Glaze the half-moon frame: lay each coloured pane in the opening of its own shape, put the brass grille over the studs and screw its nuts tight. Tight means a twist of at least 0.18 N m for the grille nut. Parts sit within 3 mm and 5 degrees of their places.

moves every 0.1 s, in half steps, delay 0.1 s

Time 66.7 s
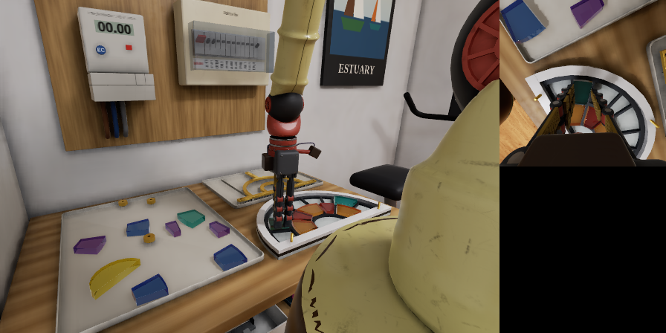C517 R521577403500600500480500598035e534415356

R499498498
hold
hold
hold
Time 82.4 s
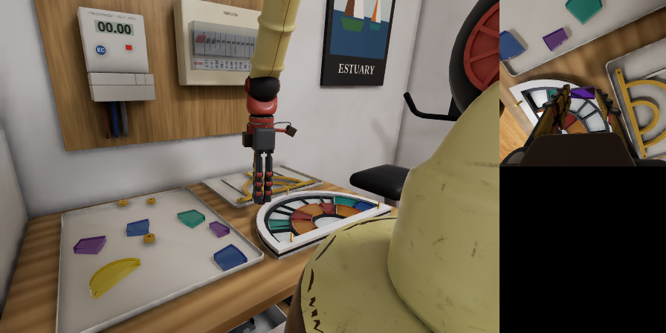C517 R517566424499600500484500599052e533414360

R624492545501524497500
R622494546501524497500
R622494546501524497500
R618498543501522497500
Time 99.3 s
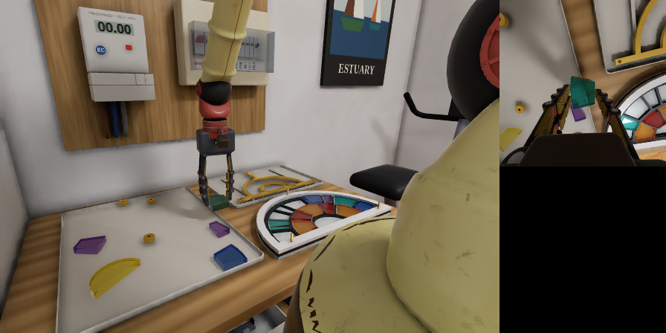C517 R485568420499600500597501522052e518419359

R628490536501588497500
R629488533501588497500
R629488533501586497500
R627490534501584497500
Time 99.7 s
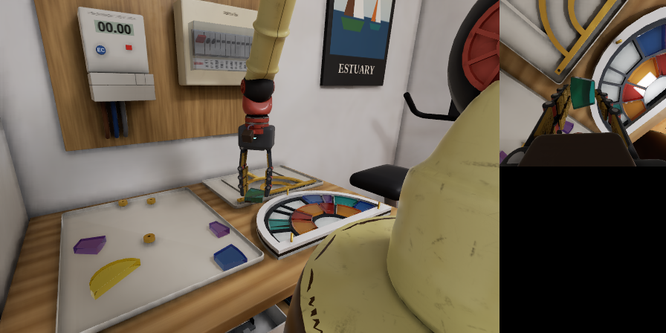C517 R515567429499600500589500454052e532417363

R620496533501582497500
R604508528501572497500
R584522521501556497500
R550534512501534497500
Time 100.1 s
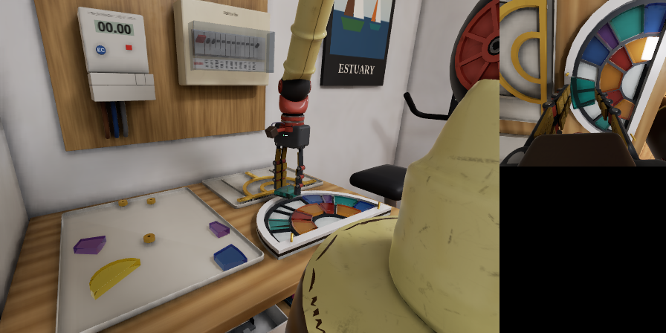C517 R534569435500600500560500420052e543419367

R521536505502514499500
R504524498
hold
R500496496500500500500
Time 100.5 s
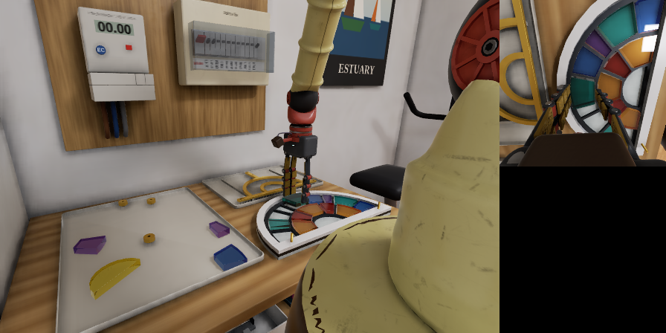C517 R537574436500600500555500417052e544422370

hold
hold
R500498500
R500500500
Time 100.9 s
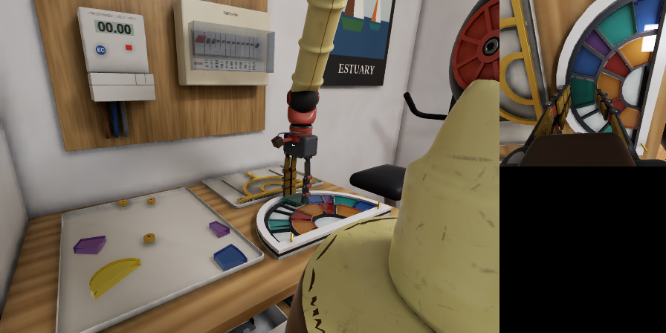C517 R537575436500600500555500417052e544423370

R499504498
R501506497
hold
hold
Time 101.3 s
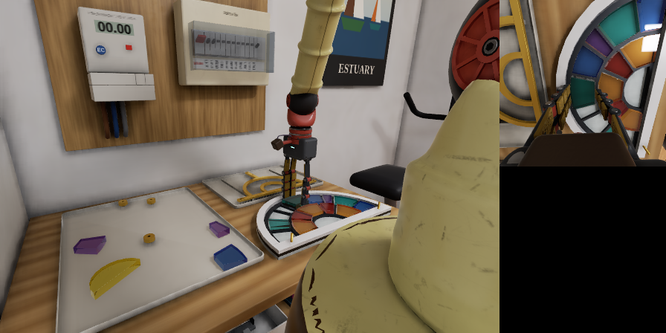C517 R537576436500600500555500417052e544424371

hold
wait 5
R500496496501500502515
R500496496501500502506
R501496497500500500500
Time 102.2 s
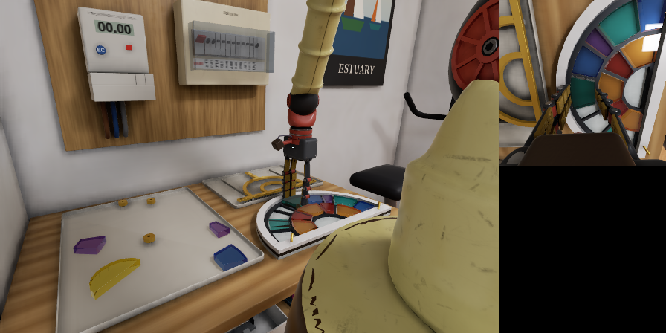C517 R536576435499600500555500417052e544424371

R501496497
hold
hold
R495484496500496500500
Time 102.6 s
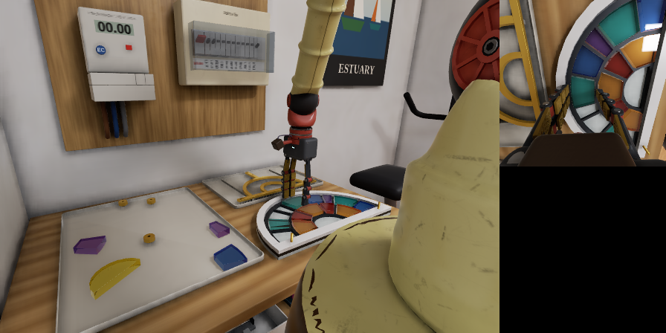C517 R536576435500600500555500417058e544424371

R486460491500488500500
R463452481500464500508
R432464466500432500500
R407486457500410500500
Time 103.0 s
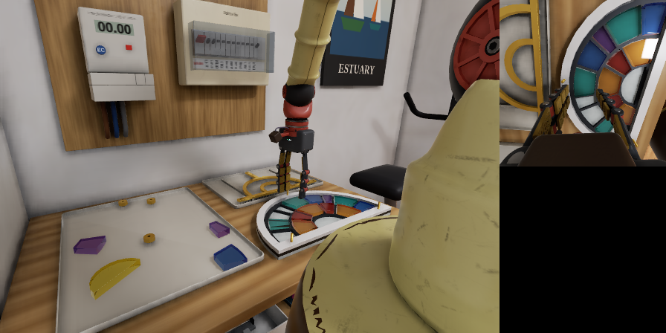C517 R529569432500600500575500434058e540418366

R397496455500402500500
R396502454500398500500
R395502452500396500500
R395500452499396503500
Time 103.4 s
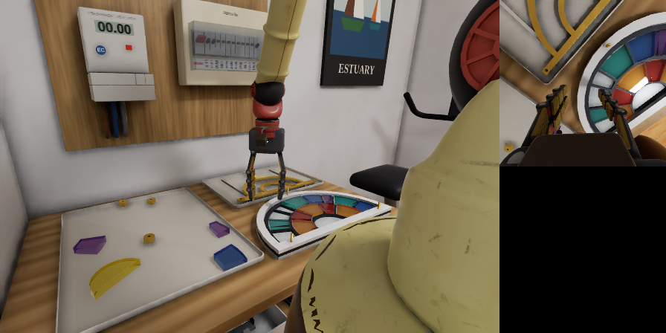C517 R504570422501600500599499510066e529417361

R397500451499398503500
R397500451499398503500
R394502450500398500500
R395502452500398500500
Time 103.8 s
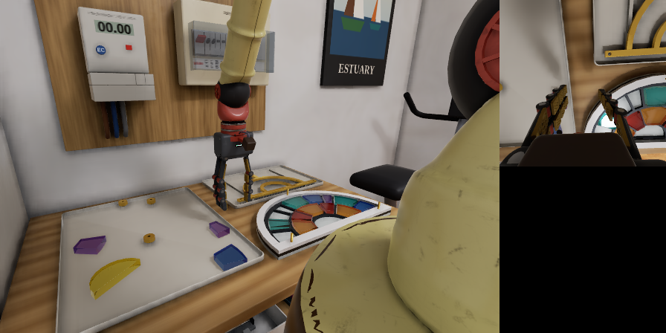C517 R485570413501600500573499568066e517418356

R395502452498398501500
R396500454499398503500
R395500452499398503500
R395500452499398503500
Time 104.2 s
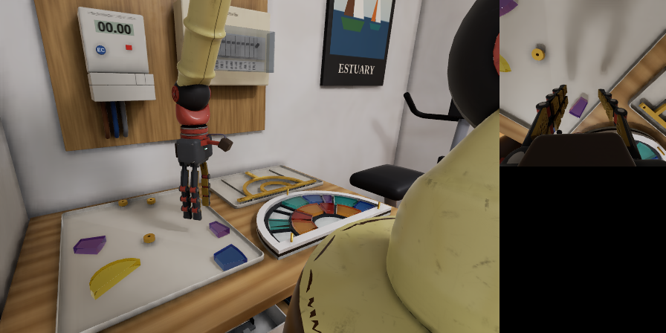C517 R463571403501600500508500600066e505420352

R396500454499398503500
R396502454498398501500
R396500454499398503500
R396500454499396503500
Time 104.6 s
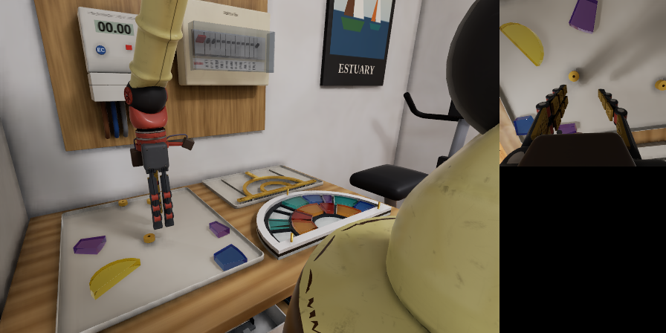C517 R441572394501600500438501579066e493424347

R398500453499396503500
R399500455501400502500
R403502454499404503500
R417504463499418503500
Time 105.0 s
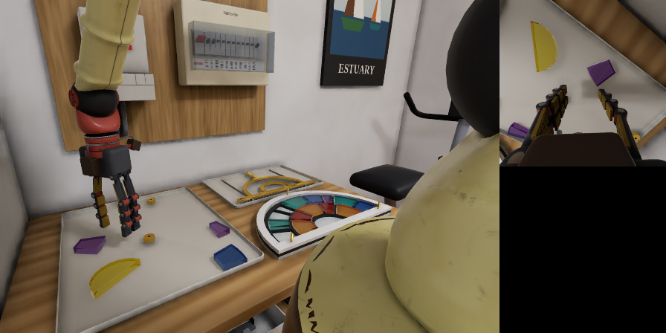C517 R420573384501600500402501518066e482429341

R443510474498440501500
R467508486499464503500
R488502495499484503500
hold
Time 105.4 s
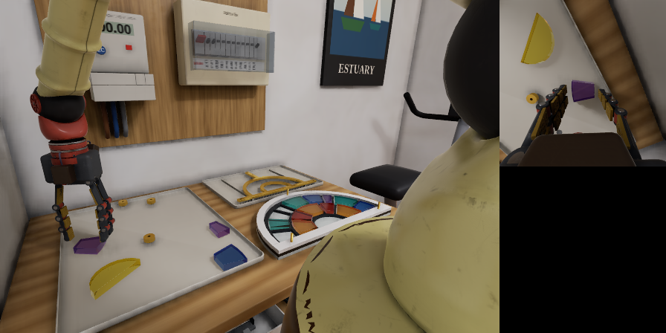C517 R411575380501600500401501487066e477433340

hold
hold
hold
R503498501
R505498502
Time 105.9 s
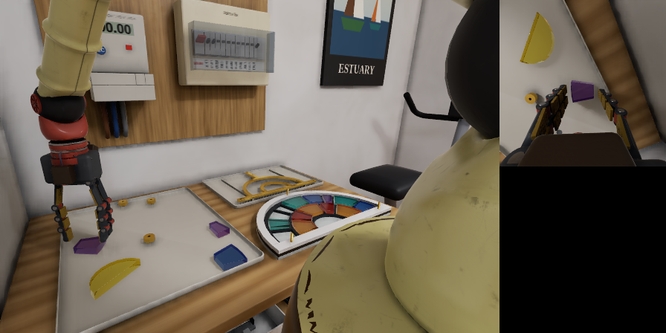C517 R411575380500600500401500487066e477433340

R506498503
hold
R503496501
hold
R502498499
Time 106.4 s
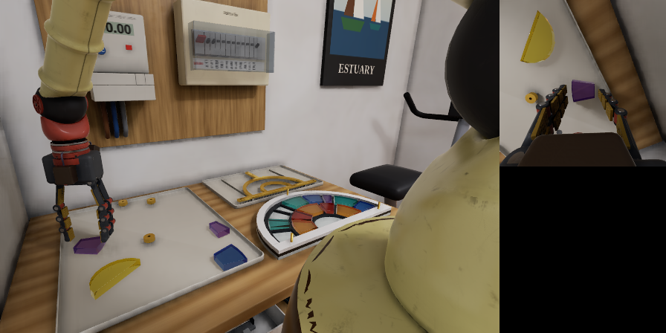C517 R411575380500600500401500487066e477433340

R503510501
R503520501500502500481
R503516501
R502504499501500502500
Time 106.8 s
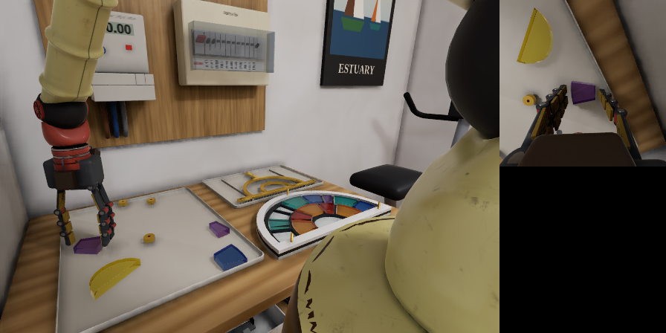C517 R411578380500600500401500488064e476435341

hold
hold
hold
hold
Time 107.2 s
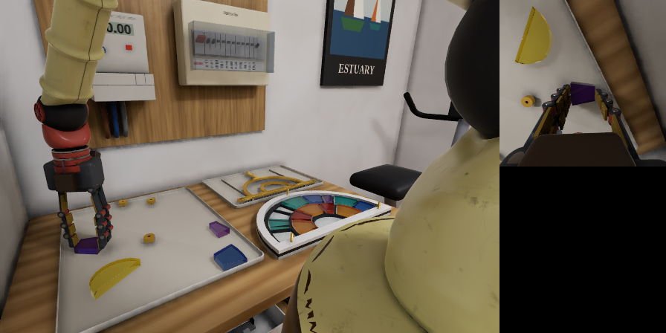C517 R411579380500600500401500487052e476435341

hold
R503492501
R507470501500504500500
R520450503500512500500
R556448506500538500500
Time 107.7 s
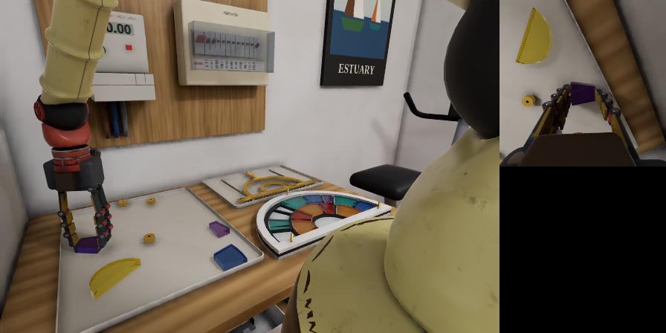C517 R412574380500600500400500491052e479431340

R595464508500566500500
R619480511500586500500
R626488512499592498500
R629492512497592499500
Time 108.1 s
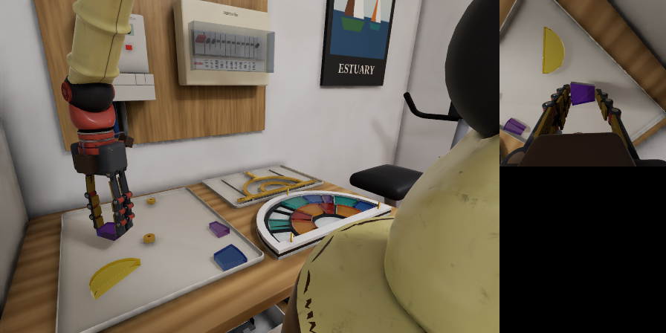C517 R434569383499600500411499545052e491421340

R626492512499592498500
R628492511499594498500
R628492511498594496500
R629492512499594498500
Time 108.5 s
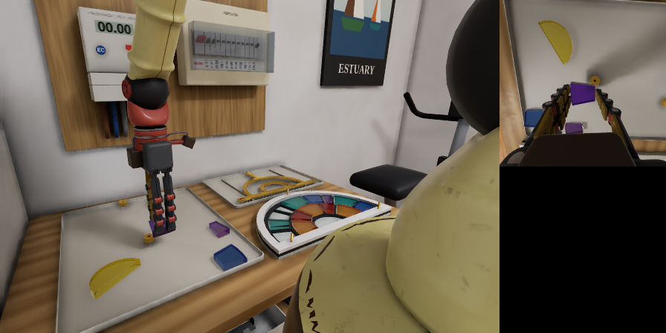C517 R457568385499600500452499587052e506414341

R629492512499594498500
R628492511499594498500
R628492511501594497500
R628494511500592496500
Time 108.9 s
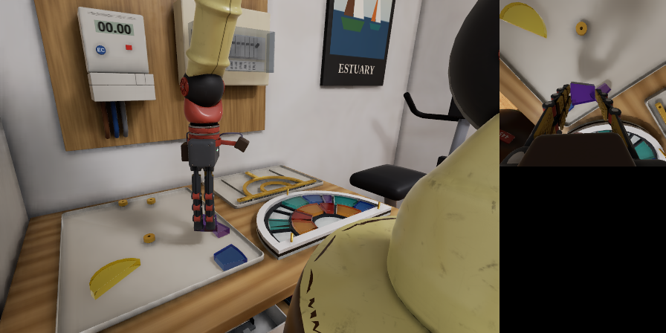C517 R487567388499600500526500597052e520408342

R626492512499592498500
R622494512499590498500
R617500510501586497500
R602512509500574496500
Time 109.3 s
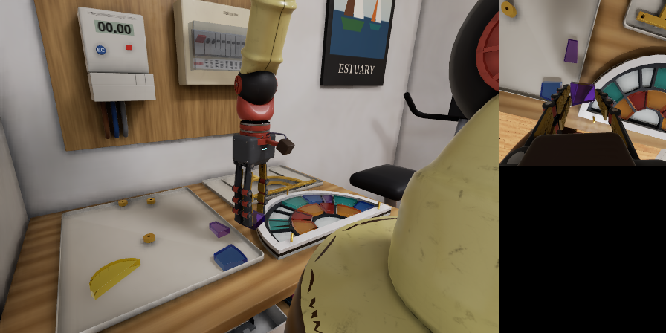C517 R509566390498600500574501567052e533406343

R580524505498558496500
R545534503501534497500
R517536502501514497500
R504522498
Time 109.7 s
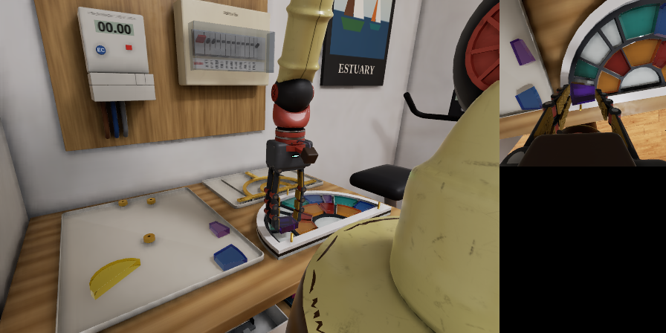C517 R523573392500600500593500536052e536409348

hold
hold
hold
hold
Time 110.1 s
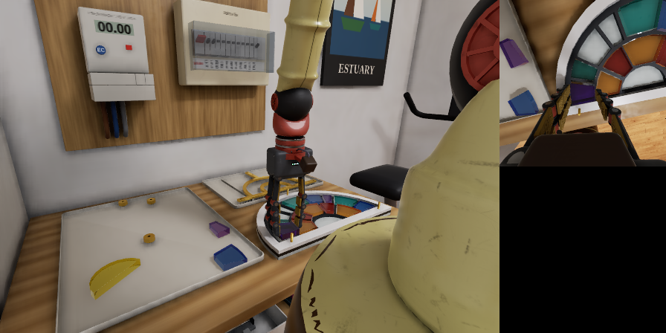C517 R523574391500600500593500536052e536410349

hold
R497498499
hold
R498496496
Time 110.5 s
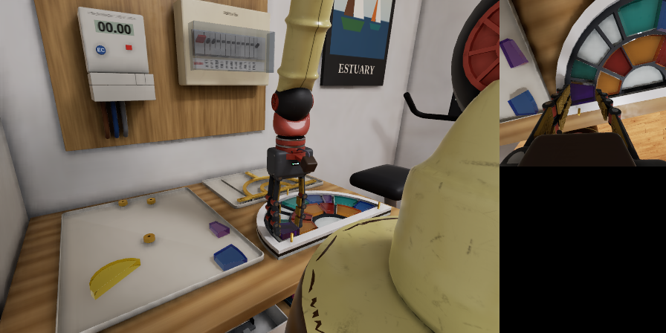C517 R523574392500600500593500537052e536410349

hold
hold
hold
R500498500
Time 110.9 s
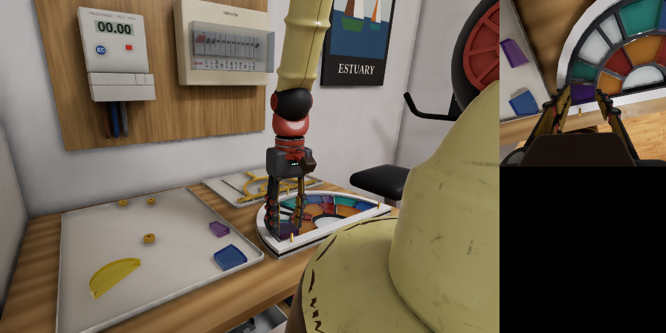C517 R523574392500600500593500537052e536410349

R500502500
R501504497
R501506497
R501502497501500502500
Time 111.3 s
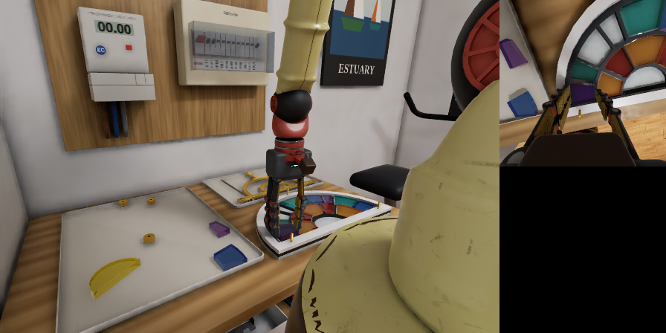C517 R523576392500600500593500537052e536411350

hold
hold
hold
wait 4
R500498496500500500515
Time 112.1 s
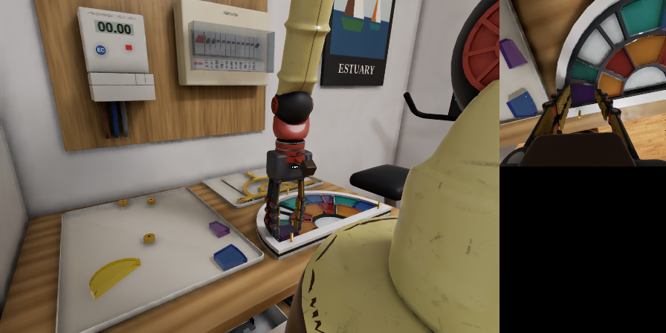C517 R523576392500600500593500537052e536411350

R500498496500500500507
hold
R501496497
hold
hold
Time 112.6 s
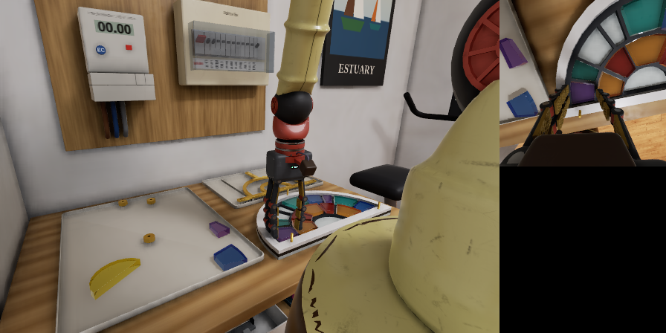C517 R523576392500600500593500537060e536411350

R498486496
R494464492500498500500
R473454478502494499507
R441464457500486500500
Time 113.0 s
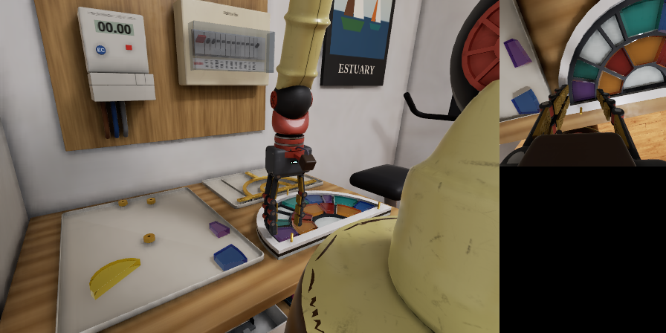C517 R521571390500600500592500538060e536407345

R414480437500482500500
R402492432500480500500
R403502434498478501500
R410512437498480501500
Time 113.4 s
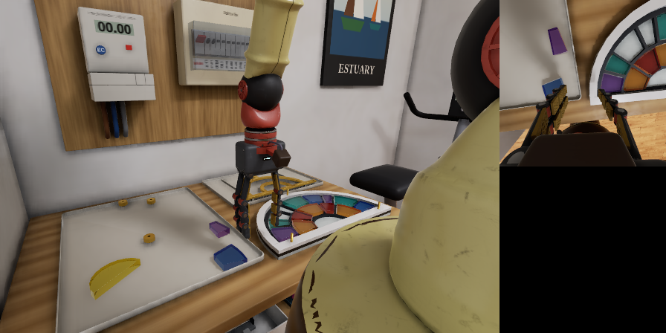C517 R499569376501600501585499552067e526405337

R430520449498484501500
R457530466499490503500
R480526484
R494514494
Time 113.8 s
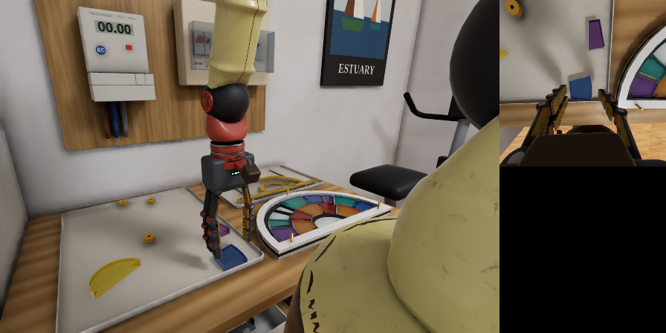C517 R491574370501600501582499557067e518409336

hold
hold
hold
hold
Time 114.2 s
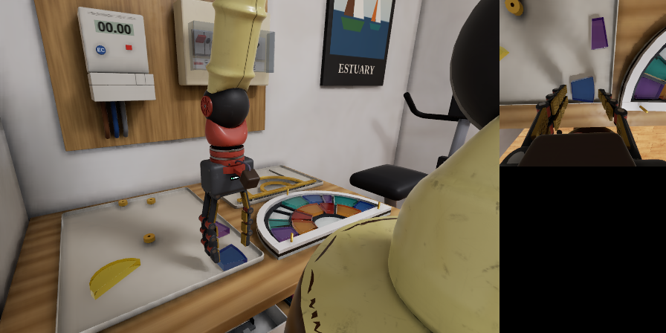C517 R491575370500600500582500557066e518409337

hold
R503498501
hold
R503498501
hold
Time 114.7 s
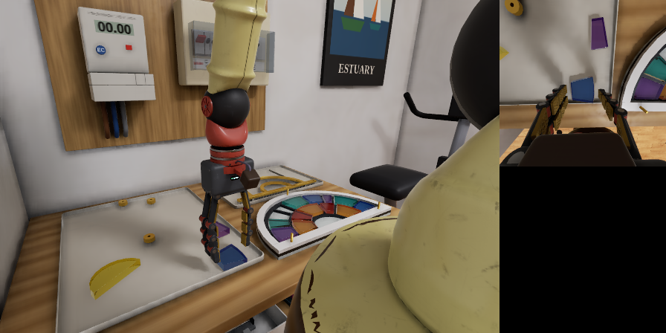C517 R491575370500600500582500557067e518409337

hold
R502510499498498501500
R500522500497498499481
R500520500
hold
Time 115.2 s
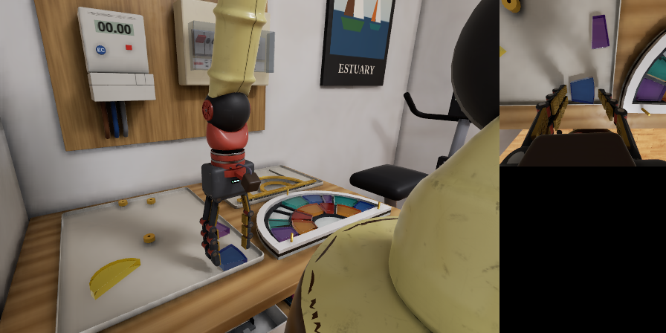C517 R491578370501600499581500558067e516412340

hold
hold
R504496498
hold
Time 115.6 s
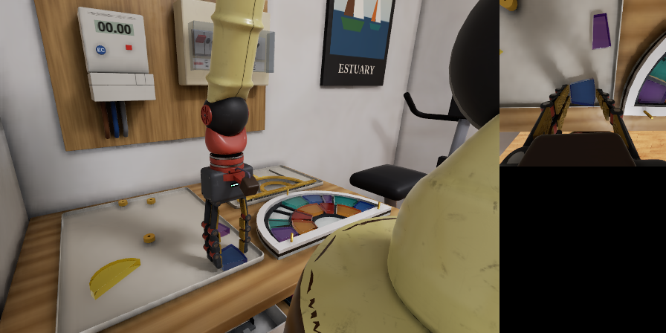C517 R491578370501600499581500558053e516412340

hold
R501492502
R505470504501494502500
R511450512501482502500
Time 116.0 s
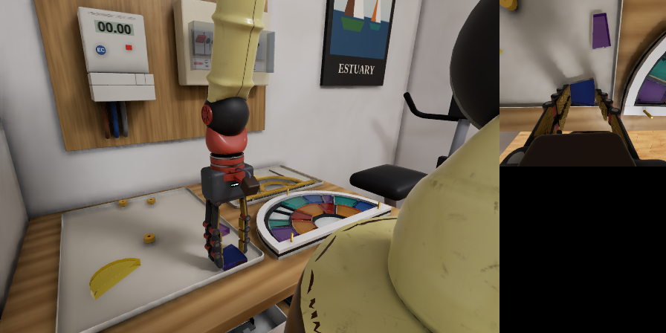C517 R491578370501600499581500558052e517411339

R526452531500452500500
R540472553499422498500
R548488569500404500500
R550496573502400499500
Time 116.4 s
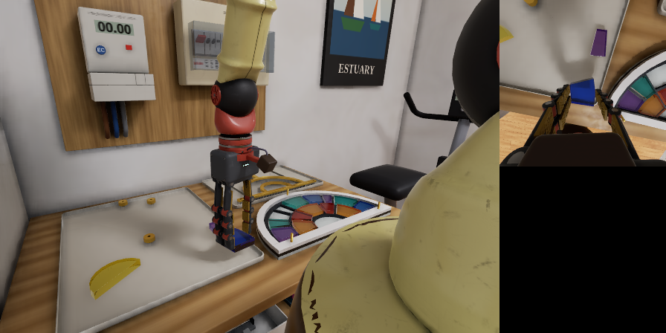C517 R497570378500600499551501586052e524407340

R552498572502398499500
R551496570502398499500
R551496570502398499500
R549496571504398500500
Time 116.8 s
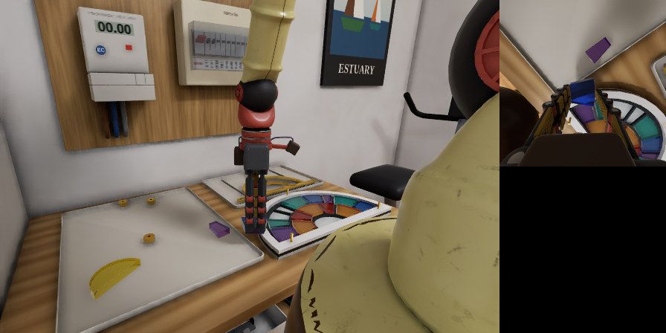C517 R507570393500600499480501598052e529409348

R551498570502398499500
R550498568502400499500
R546500564502406499500
R538504554502418499500
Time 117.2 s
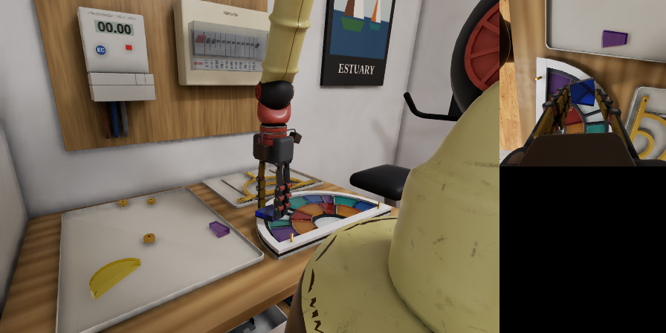C517 R518570410500600499416500554052e535413355

R526516536504444498500
R515524519502470499500
R505518504502488499500
R502504499
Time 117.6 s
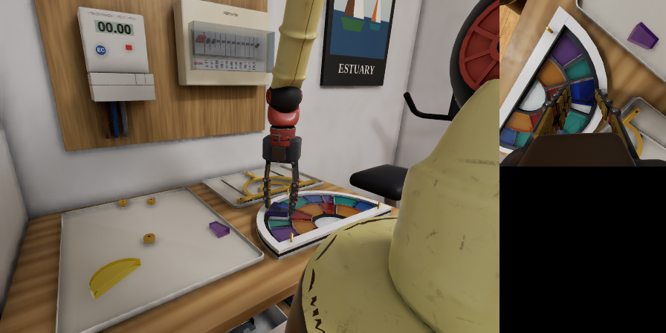C517 R522575416500600499404500529052e536417360

hold
hold
hold
hold
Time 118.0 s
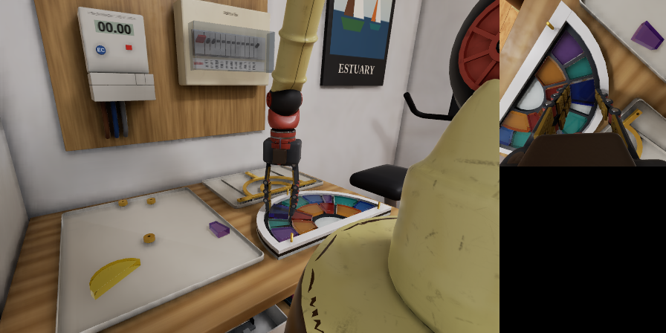C517 R522574415500600500404500529052e536417360

R499498498
R499500498500498500500
R499504498
R501506497
